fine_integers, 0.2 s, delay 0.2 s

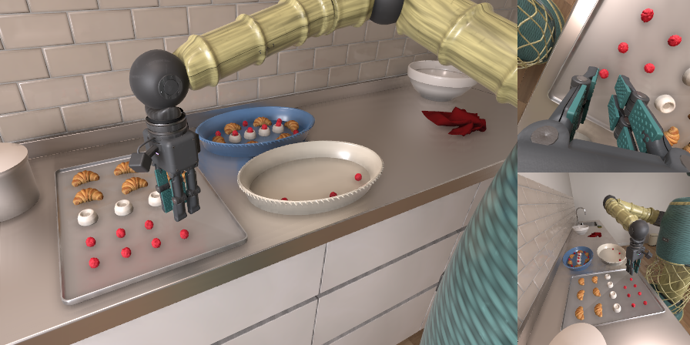R 607 171 87, -1 -2 -100, 99 16 -1, 26. Base. Camera 107 366 475, 68 -51 -53, -60 -80 1
60744,17054,8733,20300,23849,-312,2600,0,0,0

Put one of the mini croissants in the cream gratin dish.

61616,21087,6548,22135,22098,-120,2600,3,0,-2
